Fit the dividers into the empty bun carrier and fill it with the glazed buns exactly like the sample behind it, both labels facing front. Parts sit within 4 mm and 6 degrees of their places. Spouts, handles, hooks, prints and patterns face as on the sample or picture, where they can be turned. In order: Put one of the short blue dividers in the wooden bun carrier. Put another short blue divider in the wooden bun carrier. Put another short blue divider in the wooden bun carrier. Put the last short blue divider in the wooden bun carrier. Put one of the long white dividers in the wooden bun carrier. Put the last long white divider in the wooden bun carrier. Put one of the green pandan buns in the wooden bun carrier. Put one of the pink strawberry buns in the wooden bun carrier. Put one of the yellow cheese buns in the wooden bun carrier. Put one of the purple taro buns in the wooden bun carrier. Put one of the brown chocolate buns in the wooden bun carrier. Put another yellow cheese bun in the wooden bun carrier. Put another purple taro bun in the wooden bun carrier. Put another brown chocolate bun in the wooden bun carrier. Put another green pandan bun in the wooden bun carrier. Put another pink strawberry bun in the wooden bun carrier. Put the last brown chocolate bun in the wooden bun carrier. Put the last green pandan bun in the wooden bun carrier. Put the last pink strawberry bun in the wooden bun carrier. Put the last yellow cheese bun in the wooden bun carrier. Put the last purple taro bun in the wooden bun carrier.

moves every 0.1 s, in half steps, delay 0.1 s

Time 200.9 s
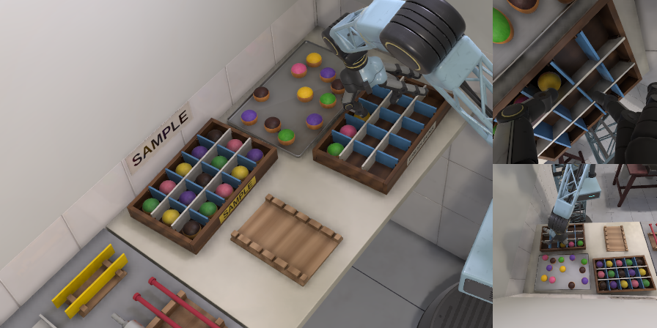C551 R543863584530595505594469515063t500456675i530624657m500542678r470622659e551725495

hold
R498486502
R489470502t500498500
R460464505t500500499
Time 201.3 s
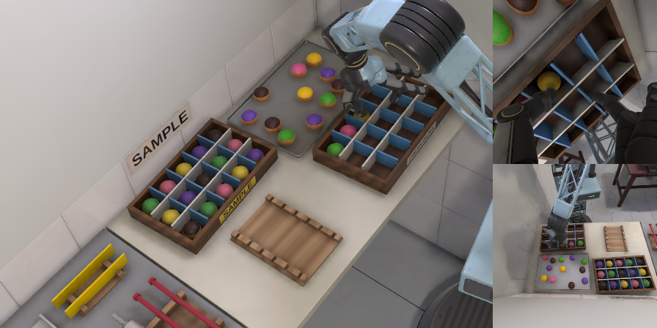C551 R542861584530595505594469515065t500454676i530624657m500542678r470622659e552725494

R426468510502502502500
R403482513503502505500t500501500
R397492512504504509500
R393498513504504511500
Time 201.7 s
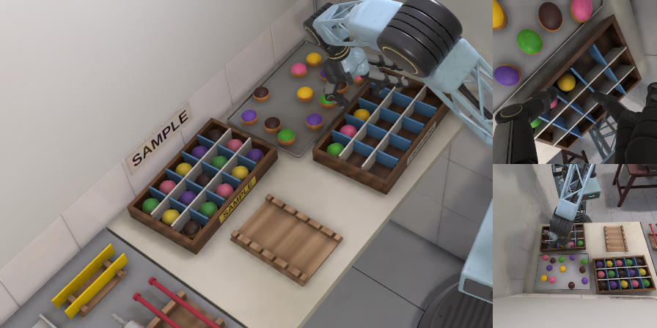C551 R526856586528596506595471513064t500455676i530624657m500542678r470622659e547728494

R392500515504504511500
R392502515504504511500
R392500515506504511500
R392500515506504511500
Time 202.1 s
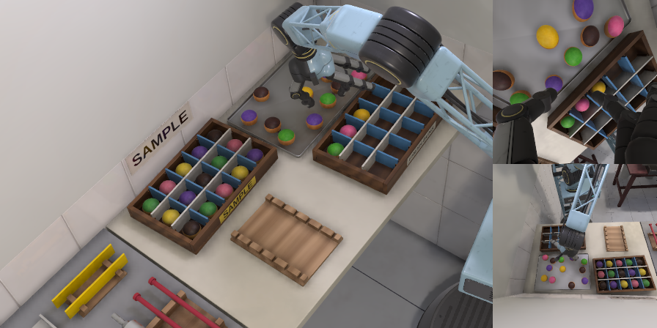C551 R502856589521597508597478509064t500455676i530624657m500542678r470622659e539736496

R393500513506504511500
R392502515505504513500
R392502515505504513500
R392502515506504511500
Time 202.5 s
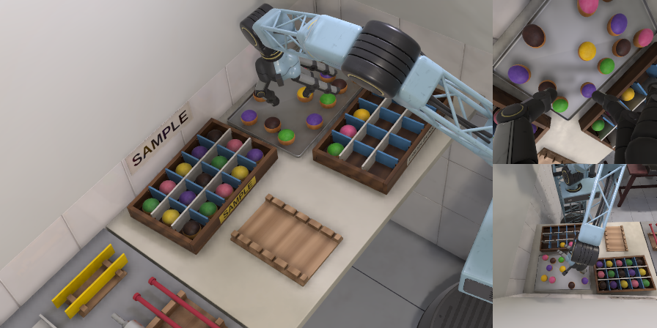C551 R482855592515598510599484506064t500455676i530624657m500542678r470622659e533742497

R394506516506504511500
R407524512504502509500
R426540510503502507500
R457544507
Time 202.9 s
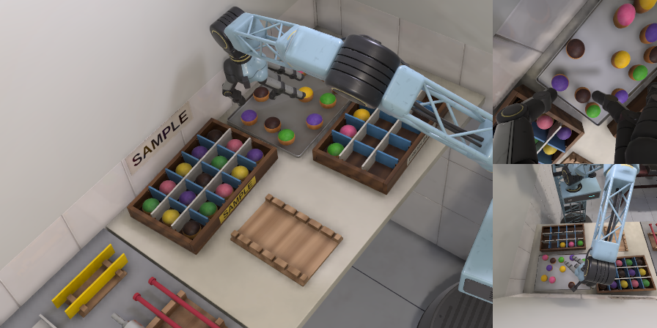C551 R458859594509599513600491502064t500455676i530624657m500542678r470622659e523757503

R487536505
R502518502
R502506500
hold
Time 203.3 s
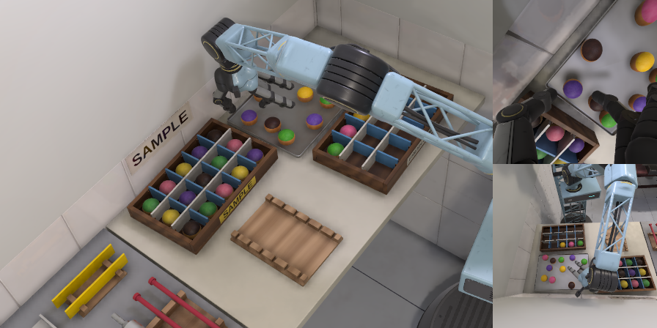C551 R454865595508599514600492502064t500455676i530624657m500542678r470622659e521759504

hold
hold
R500508500t500504500m500497500r500503497
R500520500t500505500m500495500
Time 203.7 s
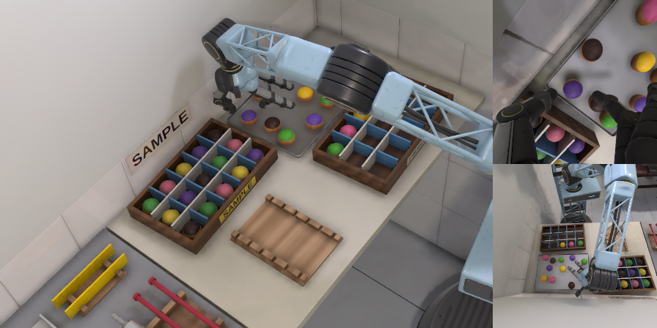C551 R454866595508599514600492502063t500455676i530624657m500542678r470622659e521759504

R500532500t500505500
R500536500t500505500m500495500r500503497
R502532500t500505500m500495500
R502522502t500506500m500495500
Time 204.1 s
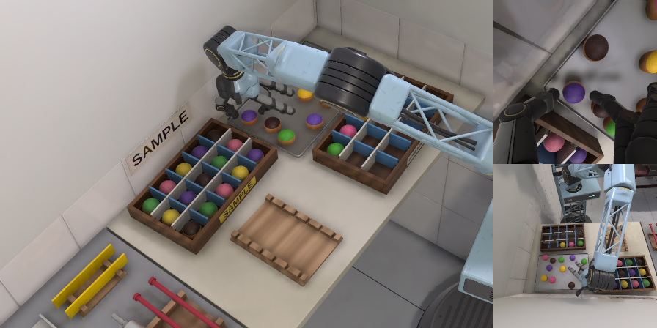C551 R454873595508599514600492502052t500461676i530624657m500536678r470621660e519762504

Rt500506500m500495500
R500502500t500506500m500495500
Rt500506500m500495500
Rt500502500m500499500
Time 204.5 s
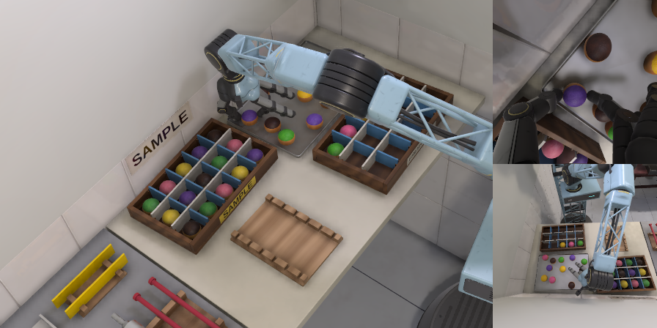C551 R454874595508599514600492502042t500467676i530624657m500532678r470621660e519763504

Rt500503499i500498502m500495499r500502498
R502498500i500494505r500499500
R502488500t500504499i500493506m500494499r500498501
R500476500i500492506r500499501
R500460500i500492506r500501499
R500452500i500493505r500502498
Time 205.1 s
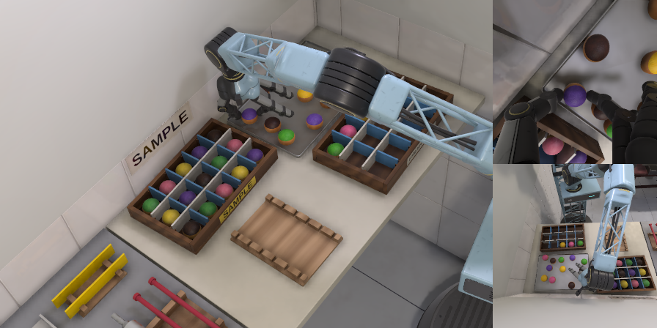C551 R454871595508599514600492502040t500467676i530617663m500531678r470615665e520761504

R500456500
R498470500r500498502
R498486500r500495503
hold
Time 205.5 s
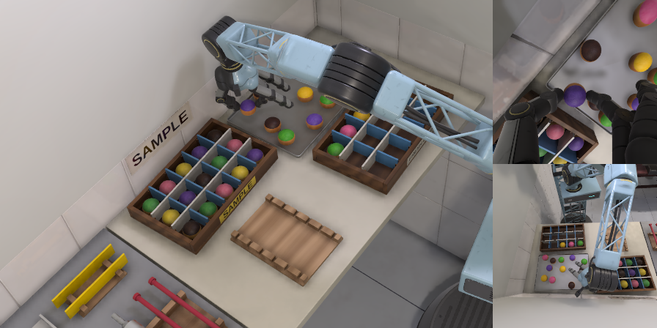C551 R454862595507599514600492502039t500468676i530611667m500530678r470616664e522758504

Rr500498501
Rr500498501
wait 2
R502484500
R508468500
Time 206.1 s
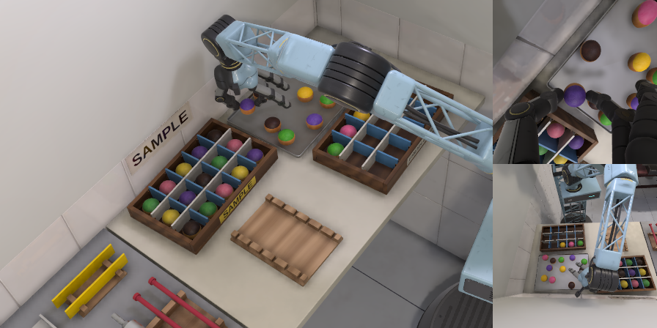C551 R454862595508599514600492502039t500468676i530611667m500530678r470611667e522758504

R534460501498498500500
R567464504496496501500
R591474506496496501500
R603488504496496501500
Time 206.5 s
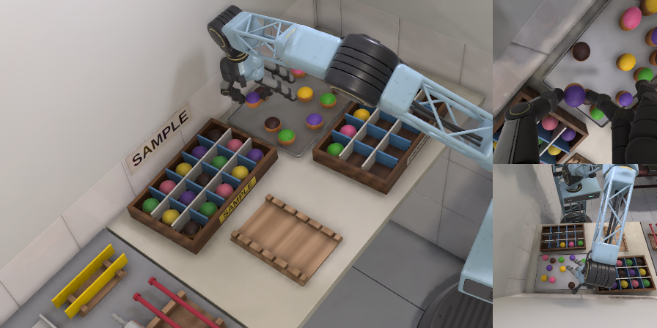C551 R464855596507599512600493504038t500468676i530611667m500530678r470610668e530747502

R604498502494496501500
R607498505494496499500
R607498505494494499500
R605500505494494499500
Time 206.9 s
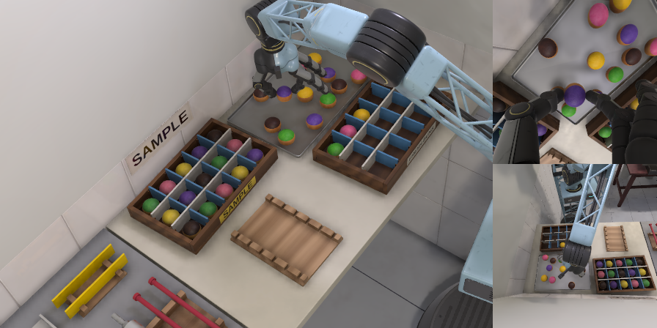C551 R487854597506599509600494507038t500468676i530611667m500530678r470610668e541735503

R607500505494496499500
R607498505494496499500e545464508
R605498505494496499500e545468510
R605498507494496499500e546470514
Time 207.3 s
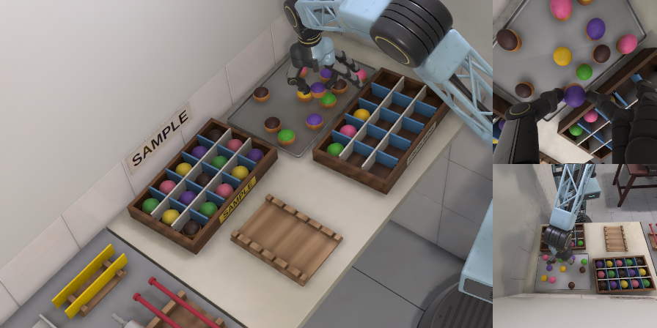C551 R509854598505600505599495512038t500468676i530611667m500529678r470610668e552727505

R605500505494496499500e546470514
R603502504494496499500e546472514
R596510503e538480514
R585516502498498500500e530486513
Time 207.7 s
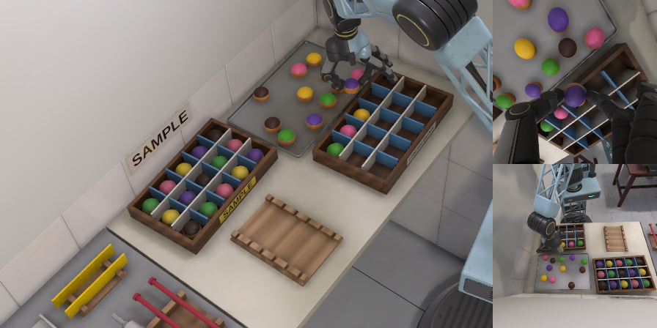C551 R532855599505600501599495515038t500468676i530611667m500529678r470610668e562721508

R557520502
R530520503t500504499m500495499
R510514500
R502506498
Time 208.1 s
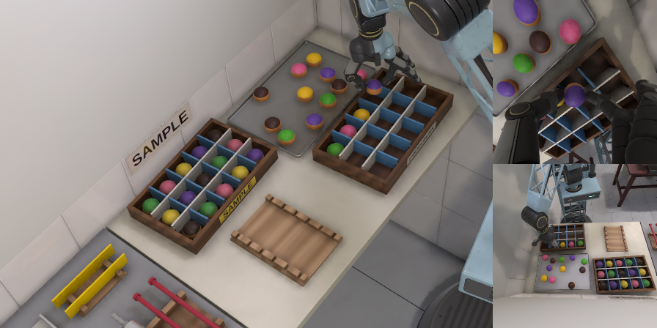C551 R542858600504600501599495516038t500468676i530611667m500529678r470610668e564720510

hold
hold
hold
hold
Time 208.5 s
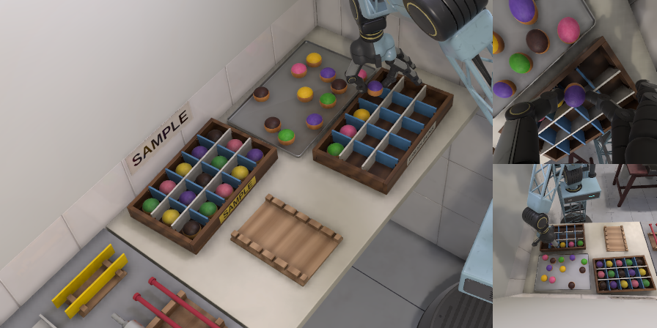C551 R542859599505600501599495516037t500469676i530611667m500529678r470610668e563720510

R500512502t500502500m500498500
R502524502t500499500m500501500
R502526502
R500518500t500499500
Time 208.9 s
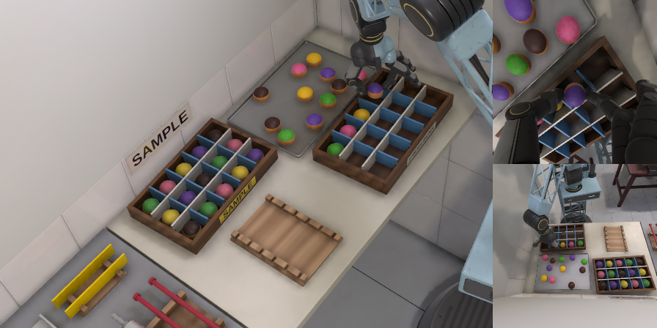C551 R543863600505600501599495515039t500468676i530611667m500530678r470610668e562722512

Rt500499500m500501500
R500498500t500497500i500506496m500503500r500506496
R502484500501500494500i500509493r500510493
R506476501501500486500i500511492r500511492
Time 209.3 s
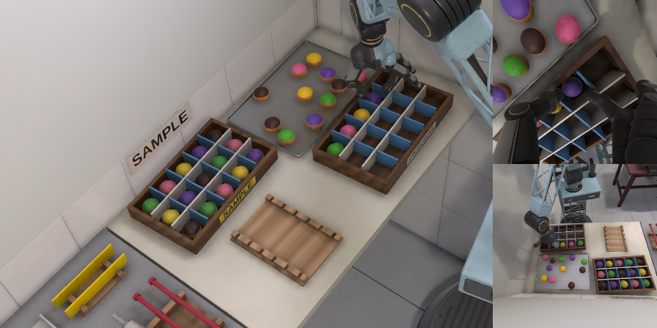C551 R543863600506600501599493515042t500466676i530616664m500532678r470615665e561722511

R516480501503500476500i500508493r500509493
R528488504505500470500t500499500i500505496
R530492505505500470500i500503498r500503497
R524496503503500476500
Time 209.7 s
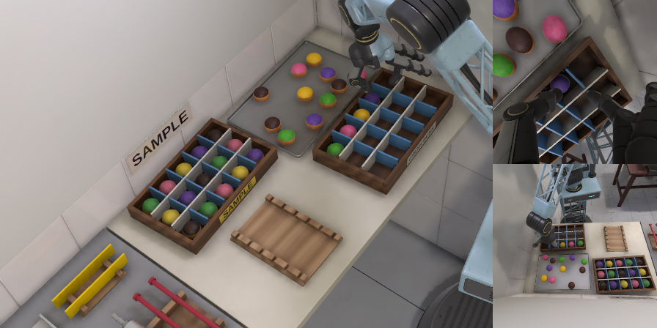C551 R548859601525597504596475515045t500465676i530624657m500533678r470623658e553726506

R516500501501500486500r500501499
R506500501
Ri500502498
hold
hold
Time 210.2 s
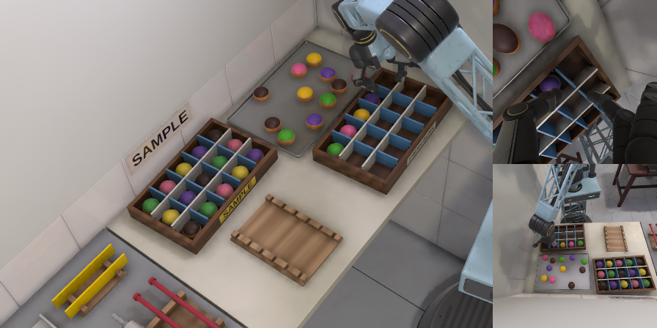C551 R550859601531595505594469515045t500465676i530623659m500533678r470625657e551728505

R493504505t500497500m500503500
R488510508t500494500m500507500
R489514506t500491500m500509500
R495514503
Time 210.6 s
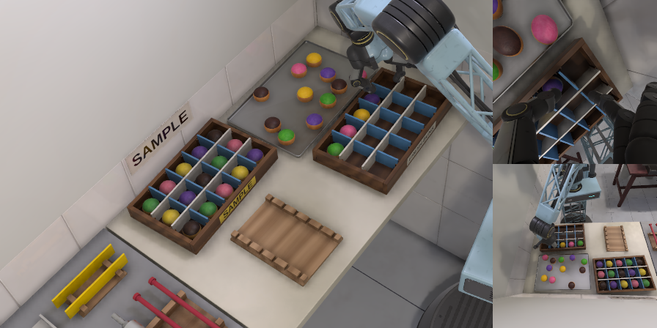C551 R548861602531595504594469515054t500460676i530623659m500538678r470624657e549729506

R500512502
R500510500
R504506499m500501500
R509502498
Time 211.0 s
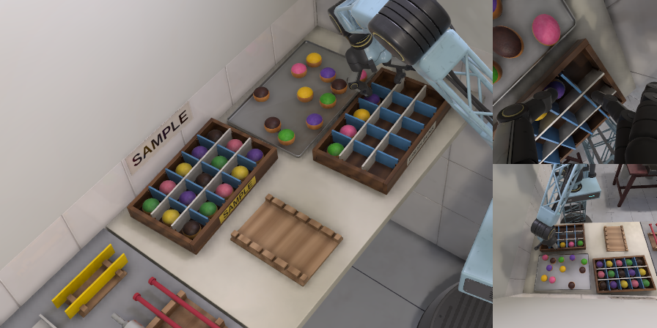C551 R548863602531595504594469515062t500456676i530623659m500542678r470624657e548730507

R511500498
R509500498t500499500
R506500499
Rt500499500
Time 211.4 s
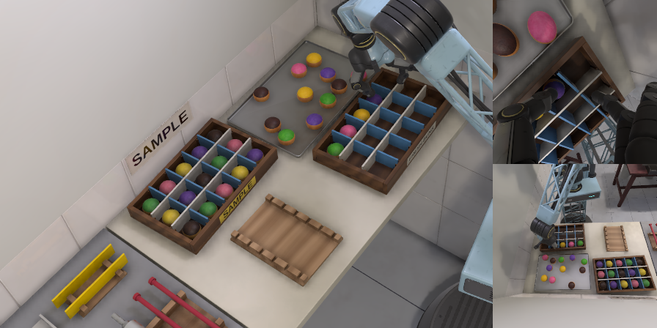C551 R550863602530595505594469515063t500456676i530623659m500542678r470624657e549730507

hold
hold
R496486499
R488470497
R463464492500494502500
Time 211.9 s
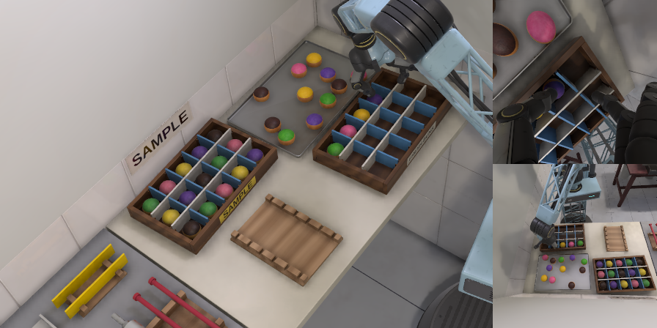C551 R549861602531595504594469515063t500455676i530623659m500542678r470624657e550729506

R435468488500488502500
R419480486499478504500
R416492483498468508500
R418498484498464508500
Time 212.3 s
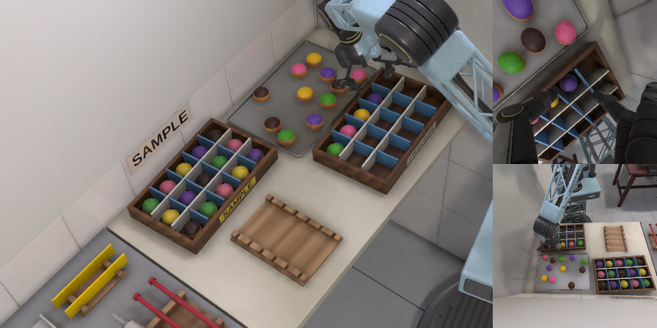C551 R535855599527596508592472526063t500455676i530623659m500542678r470624657e550727502

R417500486496464507500
R416500483496464509500
R418500484496464509500
R419498484496464509500
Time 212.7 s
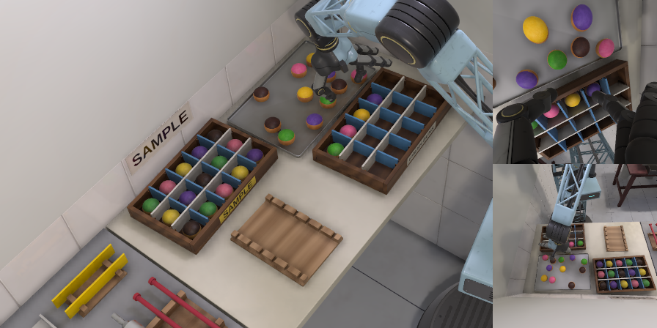C551 R517855595519597512583477551063t500455676i530623659m500542678r470624657e550727501

R417500486494466507500
R419500486494466507500
R417500486494464507500
R417500486492464507500
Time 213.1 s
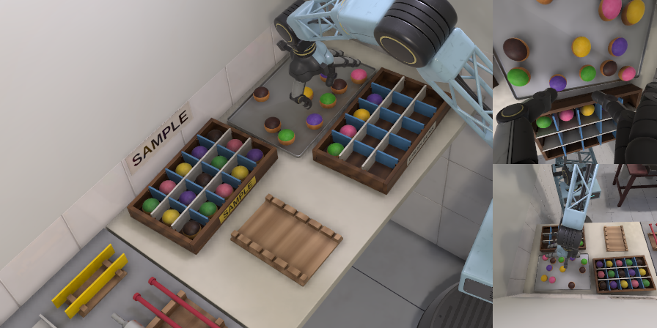C551 R499855592512599512567483572063t500455676i530623659m500542678r470624657e549729503

R417502486492464507500
R417504486492464507500
R419508486492466507500
R425526488495474505500
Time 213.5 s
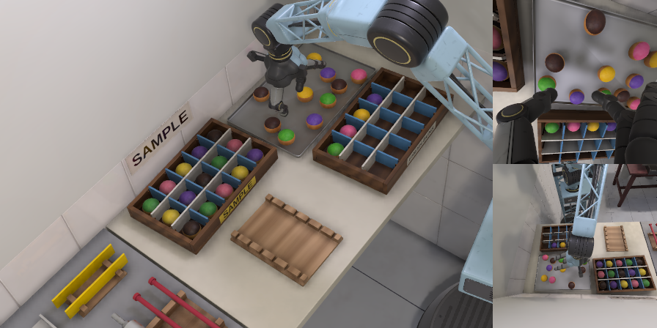C551 R483855589506599510549489587063t500455676i530623659m500542678r470624657e546731506

R439542491497484503500
R465544492498492502500
R488534497
R500518500
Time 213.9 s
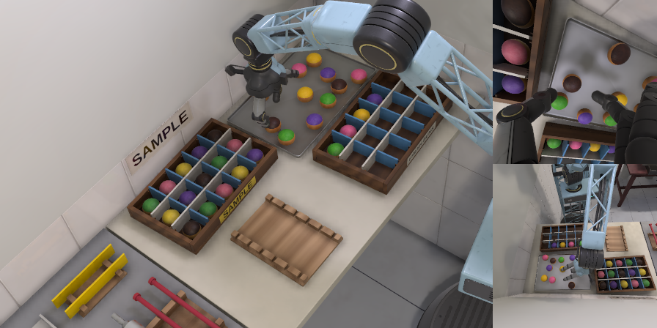C551 R470864587504600507536492593063t500455676i530623659m500542678r470624657e539739511

hold
hold
hold
hold
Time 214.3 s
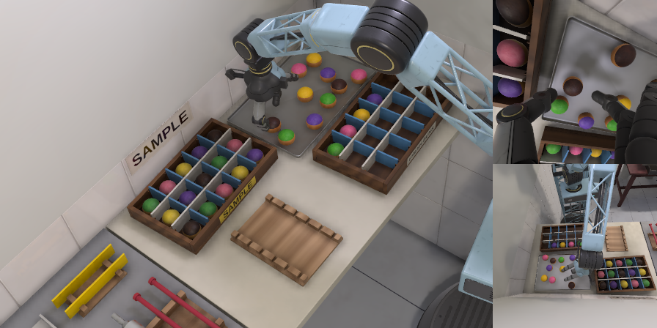C551 R470865587503600507536492593063t500455676i530623659m500542678r470624657e539739511

R500508500t500504500i500502498m500496500
R500520500t500505500m500495500
R500532500t500505500m500495500
R500536500t500505500m500495500
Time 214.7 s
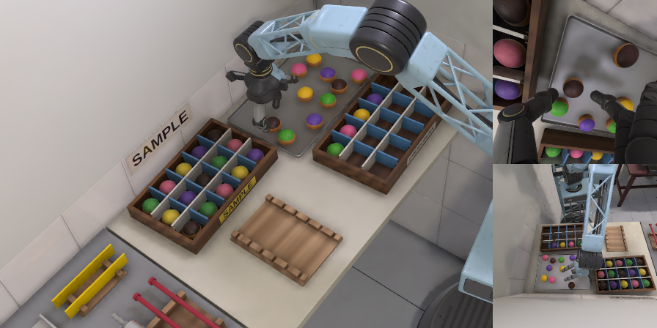C551 R470869587503600507536492593056t500459676i530622659m500538678r470624657e538741511

R502532500t500505500m500495500
R502522500t500505500m500495500
Rt500506500m500495500
R500502500t500506500m500495500
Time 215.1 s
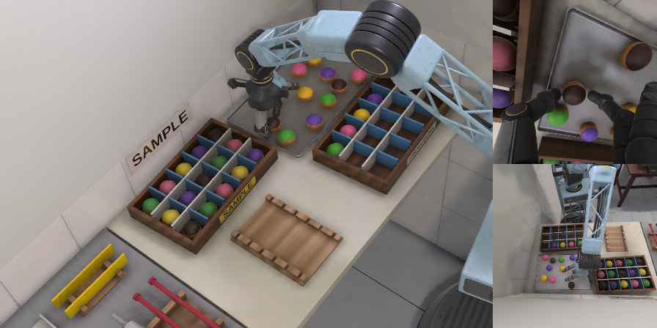C551 R470874587503600507536492593046t500464676i530622659m500533678r470624657e536743512

Rt500506500m500495500
Rt500501499m500498499
Rt500503499i500500499m500495498r500496503
R500498500i500498502r500493506
R500488500t500504499i500497503m500494499r500493506
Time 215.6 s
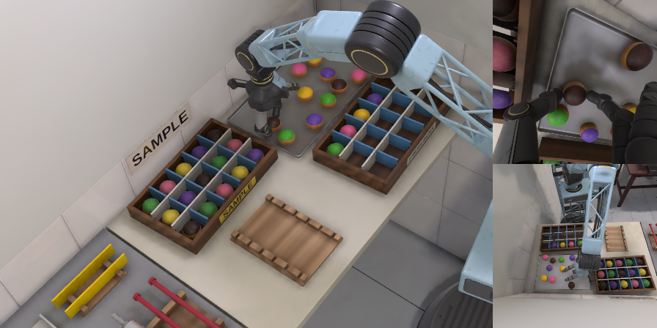C551 R470874587503600507536492593041t500466676i530621661m500531678r470623658e536742512

R500476500i500498501r500494505
R500460500i500499501r500493505
R500450500i500498501r500494504
R500456500i500496503m500496499r500495503
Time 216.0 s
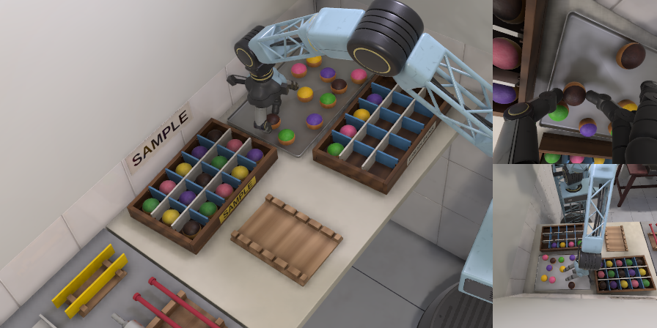C551 R470868587503600507536492593040t500467676i530618663m500530678r470614665e539739511

R500472500i500498501r500497502
R500488500
hold
R500498500
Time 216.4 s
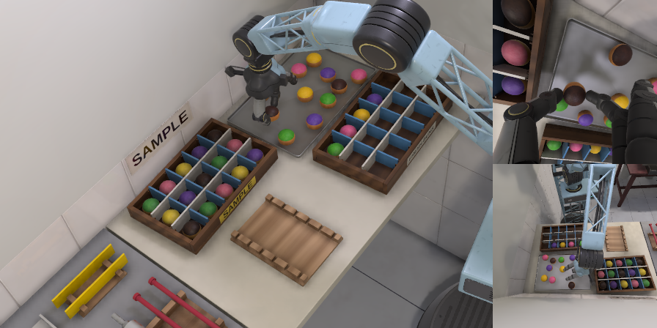C551 R471862587503600507536492593039t500467676i530611668m500529678r470611667e540738510

hold
hold
hold
R502484500500498500500
R506468501500492500500
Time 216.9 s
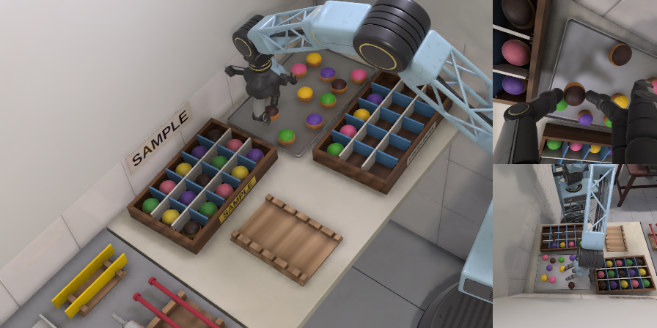C551 R471861587503600507536492593039t500467676i530611668m500529678r470610668e541737510

R523460507500480500500
R540468513500470500500
R550478515498464500500
R548488515498462500500
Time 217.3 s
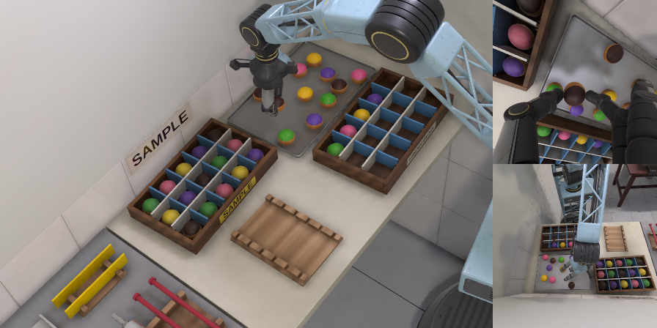C551 R476855589502600508520492598039t500467676i530611668m500529678r470610668e546733511

R546496514498462500500
R548498515500462500500
R548498517500462500500
R546500514498462500500
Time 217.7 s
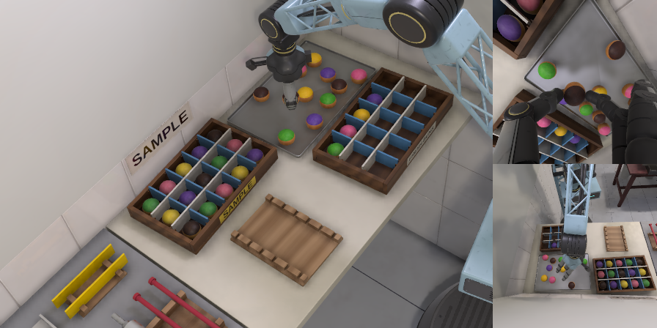C551 R488854592499600507488492599038t500467676i530611668m500529678r470610668e557726515

R546500514498462500500
R546498514498462500500
R548500515500462500500
R546500516500462500500
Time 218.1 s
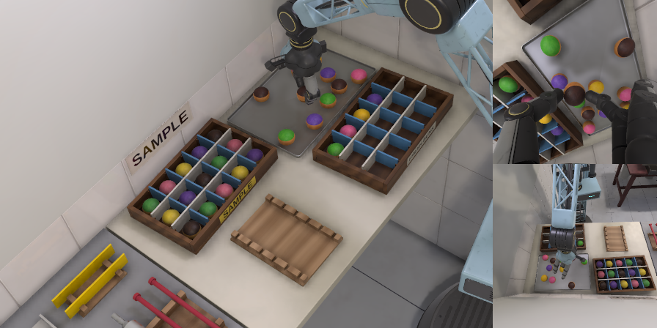C551 R497854595497600506460493591038t500467676i530611668m500529678r470610668e565722519

R548500515498462500500
R546498514498462500500
R546500514500462500500
R546500514500462500500
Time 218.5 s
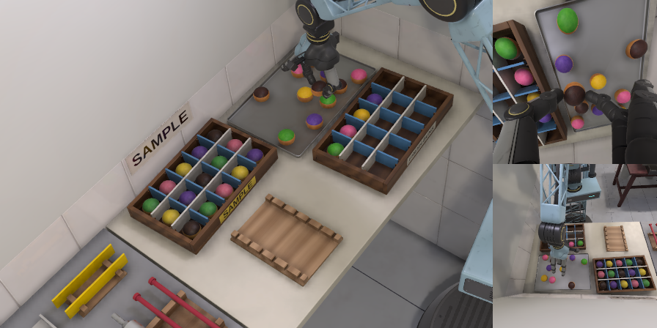C551 R507854599496600505435493576038t500468676i530611668m500529678r470610668e572719523

R546500514498462500500
R548498517498462500500
R546500514498462500500
R546500514500462500500
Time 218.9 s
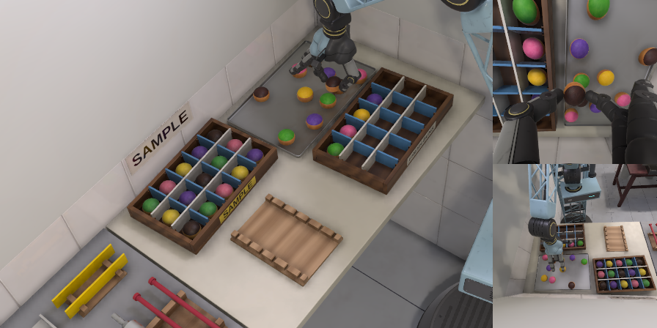C551 R516854601495600503418494557038t500468676i530611668m500529678r470610668e578718525

R546500514500462498500
R546500514500462498500
R546500516500462500500
R546500516498462500500
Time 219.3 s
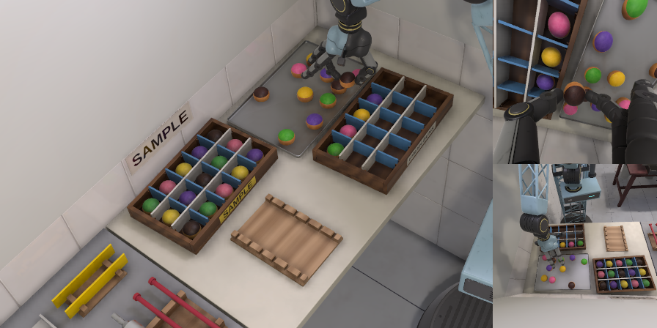C551 R527854605494600502404494528038t500468676i530611668m500529678r470610668e586716529

R548500515498462500500
R546500514500462500500
R550500515500464500500
R553500518500464498500
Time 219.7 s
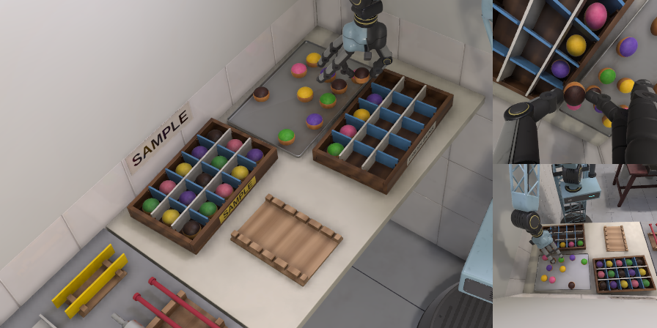C551 R537854608494600500400494500038t500468676i530611668m500529678r470610668e592715532

R565508522500472498500
R573514522500484500500e518500510
R558522517500494500500e506502510
R530522511e500506510
